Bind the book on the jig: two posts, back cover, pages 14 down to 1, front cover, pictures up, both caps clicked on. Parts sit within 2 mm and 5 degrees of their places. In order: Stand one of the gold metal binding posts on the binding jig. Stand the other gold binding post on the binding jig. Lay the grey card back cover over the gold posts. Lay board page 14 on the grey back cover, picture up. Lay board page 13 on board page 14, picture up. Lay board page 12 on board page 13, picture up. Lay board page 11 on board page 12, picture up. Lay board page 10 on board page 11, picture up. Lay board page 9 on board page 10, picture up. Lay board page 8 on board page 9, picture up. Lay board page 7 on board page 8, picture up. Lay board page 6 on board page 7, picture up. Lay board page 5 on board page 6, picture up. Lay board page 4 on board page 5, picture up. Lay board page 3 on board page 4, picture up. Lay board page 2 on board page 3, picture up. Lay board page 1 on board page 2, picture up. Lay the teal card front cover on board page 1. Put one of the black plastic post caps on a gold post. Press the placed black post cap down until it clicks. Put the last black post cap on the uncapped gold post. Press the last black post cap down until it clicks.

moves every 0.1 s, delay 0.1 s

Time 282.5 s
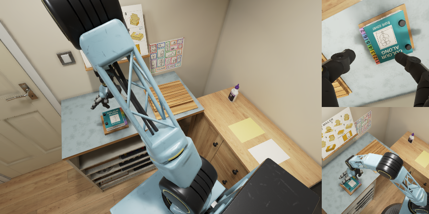C549 R427678409500600500400500505073t500451676i530624657m500547678r470625657e458526335

hold
hold
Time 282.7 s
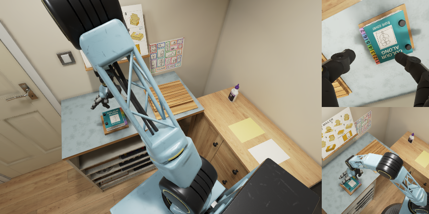C549 R427678409500600500400500505073t500451676i530624657m500547678r470625657e458526335

done
